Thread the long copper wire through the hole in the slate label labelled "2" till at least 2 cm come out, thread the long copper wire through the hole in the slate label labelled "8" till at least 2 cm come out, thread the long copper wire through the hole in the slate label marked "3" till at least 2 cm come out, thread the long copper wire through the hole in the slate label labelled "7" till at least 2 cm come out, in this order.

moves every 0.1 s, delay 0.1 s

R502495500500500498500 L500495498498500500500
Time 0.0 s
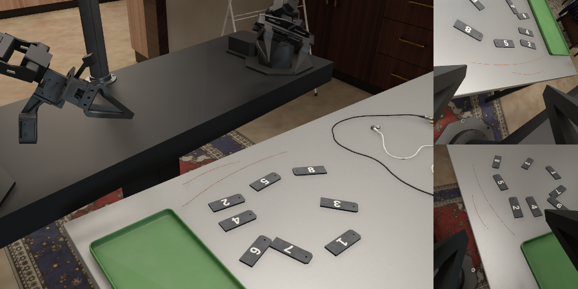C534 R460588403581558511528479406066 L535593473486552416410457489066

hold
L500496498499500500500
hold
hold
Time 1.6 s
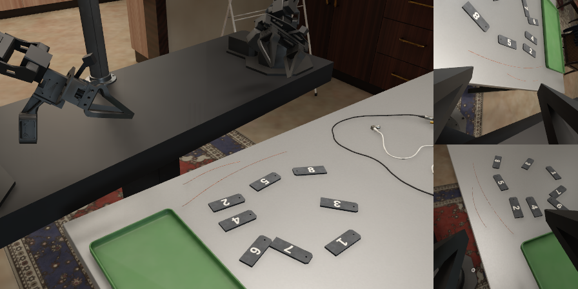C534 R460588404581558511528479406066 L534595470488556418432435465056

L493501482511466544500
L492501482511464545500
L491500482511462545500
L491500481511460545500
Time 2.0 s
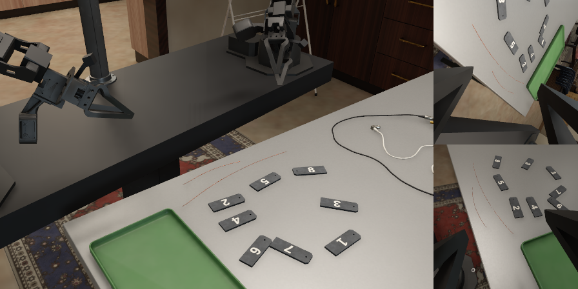C534 R460588404581558511528479406066 L533598465489563423488422439056

L491499481511459543500
L492499481510459541500
L492499482510460539500
L492499481509460539500
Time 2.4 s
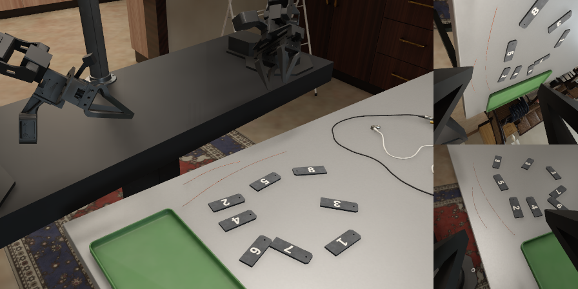C534 R460588404581558511528479406066 L530600461491569428557444440056

L492499481509459539500
L491499481509457540500
L491500481509457539500
L492500481509456539500
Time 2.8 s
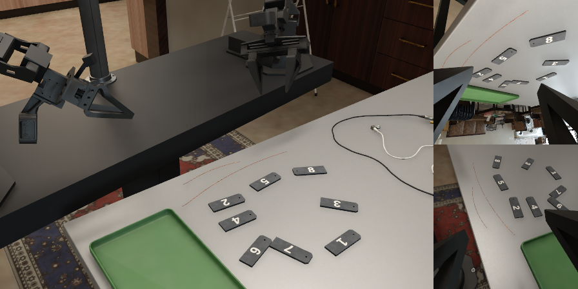C534 R460588404581558511528479406066 L529602456492574433595485473056

L492500481509455539500
L492499481509454538500
L492499481508454537500
L492499480508453536500
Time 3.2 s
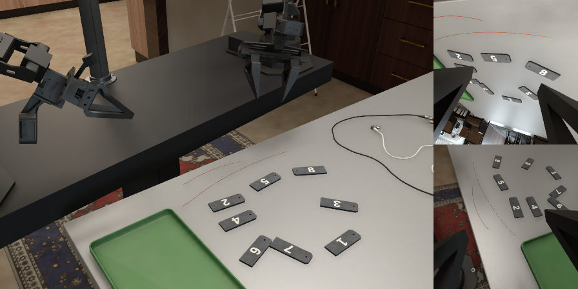C534 R460588404581558511528479406066 L527604452493578438592529526056

L491499480508453536500
L491499480509452536500
L491500481509452535500
L492499480509452534500
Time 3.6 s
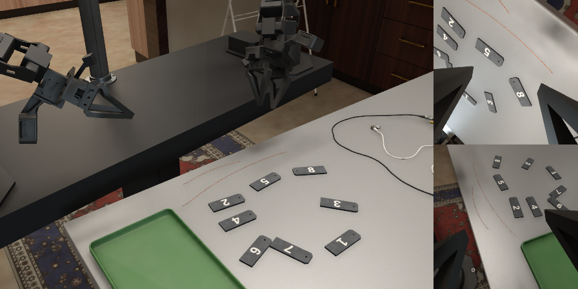C534 R460588404581558511528479406066 L525606447493582443547553571056

L492499479509452534500
L493498478508452532500
L494498479508453531500
L496498482507461525500
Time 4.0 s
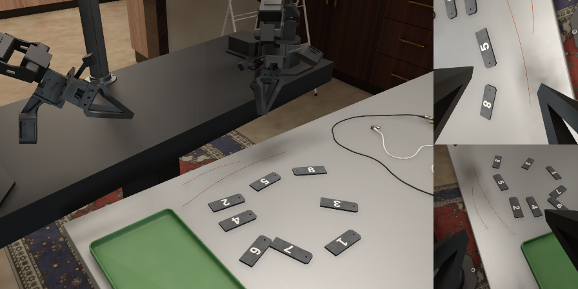C534 R460588404581558511528479406066 L522608442490586449481549585056

L497497486505471518500
L499495490502483511500
L499493492500491506500
hold
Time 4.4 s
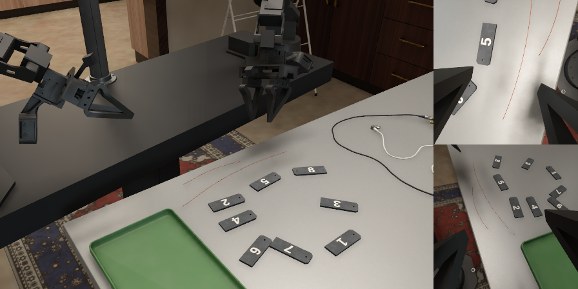C534 R460588404581558511528479406066 L521609439489587453441532574056

hold
L499499494503500500460
L498507494509501499460
L497521493519501497473
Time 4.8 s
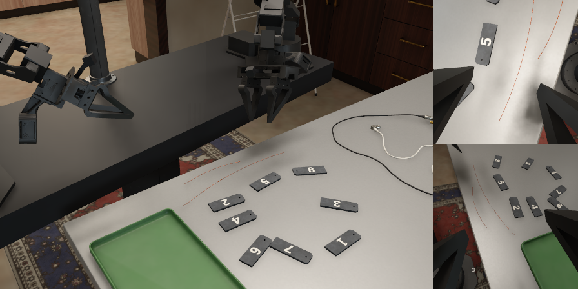C534 R460588404581558511528479406066 L521610438489588454438530573041

L496531492527501495500
L496537491530501495500
L496538490528501495500
L497533489519501496500
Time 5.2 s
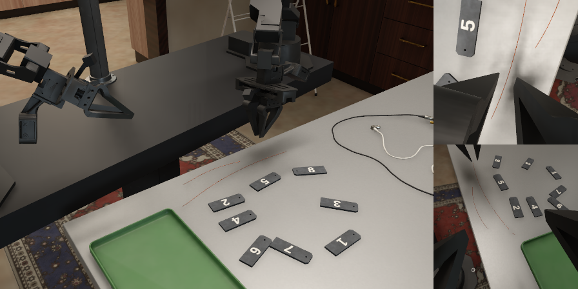C534 R460588404581558511528479406066 L520620437492597479440513579014

L498528489510500498500
L499521493504500499500
L499517497502500499500
L500510498
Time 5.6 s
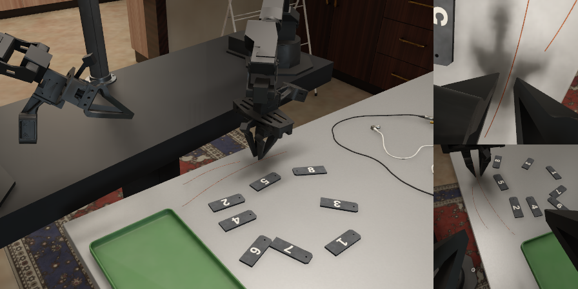C534 R460588404581558511528479406066 L520632436496600497441500581014

L499504497
L499503497
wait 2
L499503497499500500485
hold
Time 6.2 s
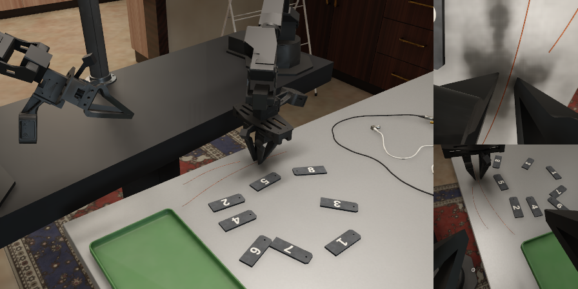C534 R460588404581558511528479406066 L520634436496600499441499581015

R502495500 L499490495498500500503
hold
hold
L500491495
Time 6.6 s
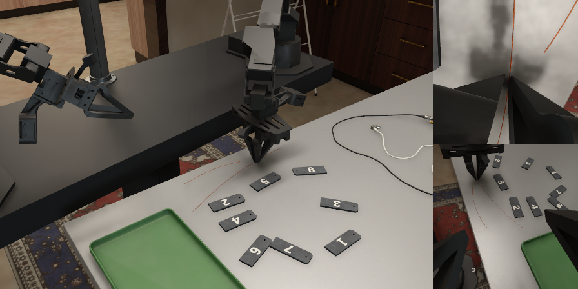C534 R460588404581558511528479406066 L519634437497600500442499581005

hold
hold
L500494495
L500498495
L500500495
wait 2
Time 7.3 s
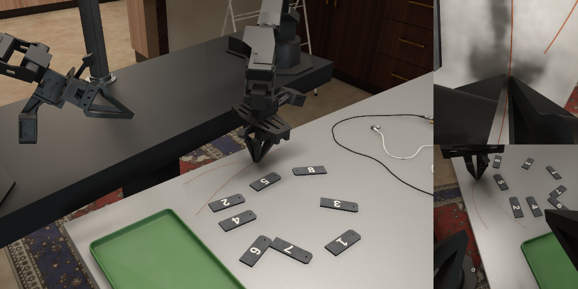C534 R460588404581558511528479406066 L519634436497600499442499581005

hold
hold
hold
hold
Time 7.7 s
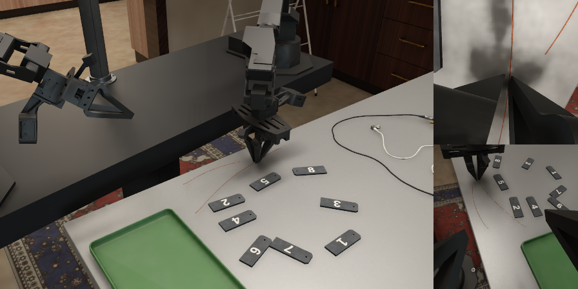C534 R460588404581558511528479406066 L519634436497600499442499581005

L500499497498499501495
hold
hold
hold
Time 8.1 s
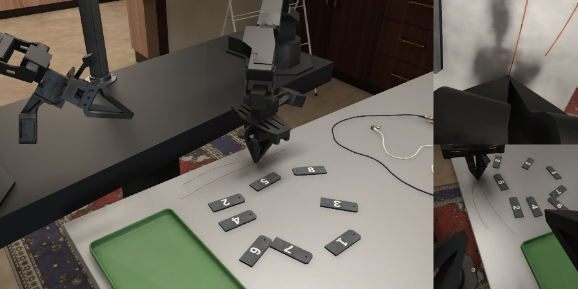C534 R460588404581558511528479406066 L519634436496600498442499581000

hold
hold
hold
hold
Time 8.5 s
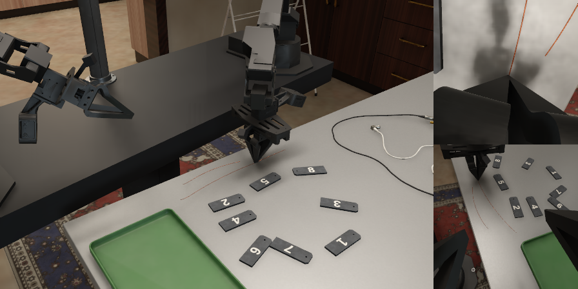C534 R460588404581558511528479406066 L519634436496600498442499581000

hold
hold
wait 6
L501479492496499502500
L501460487493499502500
